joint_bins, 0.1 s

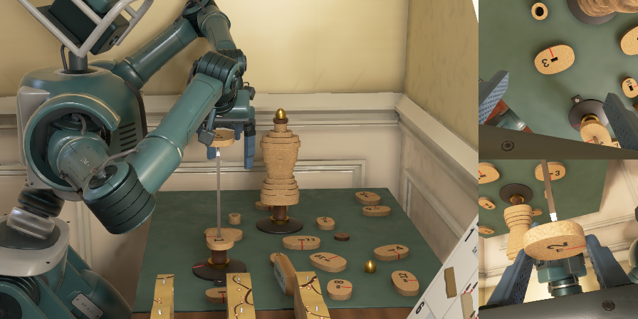R joints 81 71 -48 128 -49 75 -25, 315 -147 287, 2 73 -68, -100 3 0, 58. L joints 129 23 -110 116 -58 74 126, 339 48 182, 0 0 -100, 69 -72 0, 104. Torso joints 272. Base. Camera 300 -1601 644, 4 96 -27, 100 -4 0

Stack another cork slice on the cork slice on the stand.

127 128 128 129 127 127 127 127 128 128 128 128 128 128 128 242 128 128 128 128
